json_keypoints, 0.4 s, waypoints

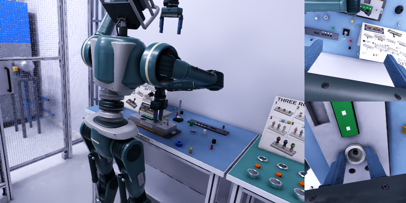R 285 -46 55, 0 0 -100, 100 1 0, 35. L 352 -21 556, 0 0 -100, 0 100 0, 110. Base. Camera -655 -759 540, 74 60 -30, 65 -76 8
{"right": {"points": [285.8, -46.4, 175.4, 258.0, -46.7, 55.5, 312.8, -46.0, 55.3]}, "left": {"points": [351.8, -21.3, 675.8, 351.8, 43.6, 555.8, 351.8, -86.4, 555.9]}, "base": [0.0, 0.0, 0.000]}

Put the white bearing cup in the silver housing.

{"right": {"points": [285.8, -46.4, 175.3, 250.6, -46.8, 55.4, 320.4, -46.0, 55.2]}, "left": {"points": [351.8, -21.3, 675.8, 351.7, 43.6, 555.7, 351.7, -86.4, 555.9]}}
